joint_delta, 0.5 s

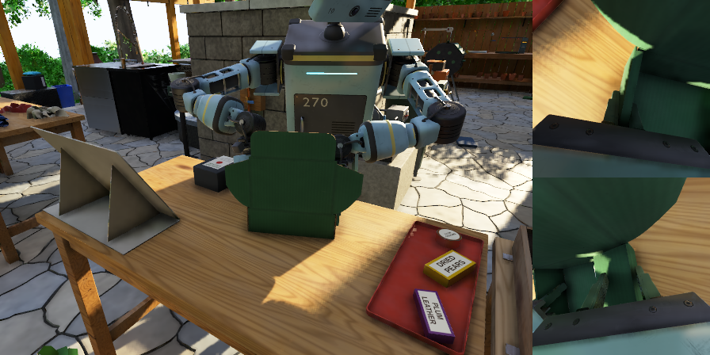R joints 101 48 -92 111 55 -61 72, 549 -181 85, 45 18 -87, 3 -98 -19, 48. L joints 96 17 -96 94 45 -77 86, 543 33 22, 44 0 -90, 2 -100 0, 9. Torso joints 424. Base. Camera 1334 -3 511, -89 -18 -42, -19 98 -1

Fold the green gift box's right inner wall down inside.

R513404428456418374527491 L497501496499488506506498 T498 B500500500
